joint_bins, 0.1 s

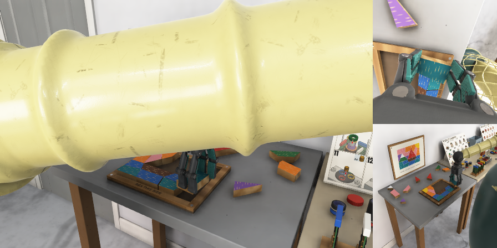R joints 123 70 46 132 -90 -73 -23, 531 -331 69, -1 1 -100, -99 16 1, 69. Torso joints 654. Base. Camera 0 -597 455, 81 45 -38, 48 -87 -1

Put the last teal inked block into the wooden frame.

127 126 128 127 128 129 124 143 128 128 128 128
